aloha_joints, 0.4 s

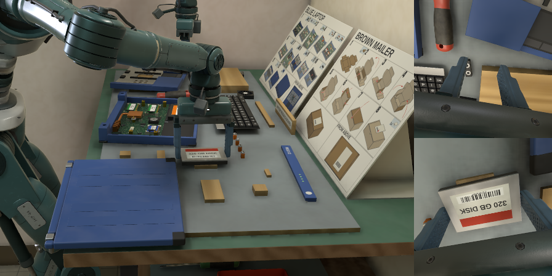R joints 70 76 -88 110 -101 75 -43, 386 -376 34, 0 0 -100, -98 21 0, 100. L joints 101 28 -110 88 -79 75 -146, 505 123 123, 0 0 -100, 38 92 0, 44. Torso joints 420. Base. Camera 3 -1402 506, 33 87 -37, 94 -34 3
[1.763, 0.484, -1.927, 1.530, -1.384, 1.312, -2.541, 0.40, 1.215, 1.330, -1.536, 1.916, -1.760, 1.306, -0.751, 0.91, 0.420, 0.000, 0.000, 0.000]

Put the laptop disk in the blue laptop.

[1.764, 0.485, -1.927, 1.532, -1.384, 1.312, -2.541, 0.40, 1.251, 1.347, -1.504, 1.943, -1.729, 1.366, -0.768, 0.79, 0.420, 0.000, 0.000, 0.000]
